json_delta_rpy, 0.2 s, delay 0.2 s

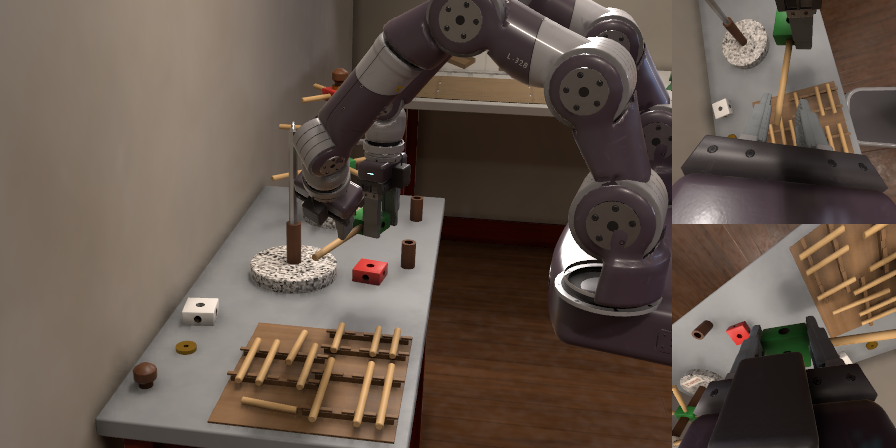R 479 -102 188, 0 0 -100, 10 100 0, 57. L 499 56 244, 19 -62 -76, -94 10 -32, 34. Base. Camera -26 1217 763, 38 -84 -38, -91 -41 1

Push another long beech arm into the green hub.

{"right": {"position": {"x": -0.2, "y": 0.7, "z": -0.1}, "rotation": {"roll": 0.0, "pitch": 0.1, "yaw": -20.7}, "grip": 0.50}, "left": {"position": {"x": -23.4, "y": 21.3, "z": -34.4}, "rotation": {"roll": -1.8, "pitch": 4.3, "yaw": 4.6}, "grip": 0.25}}
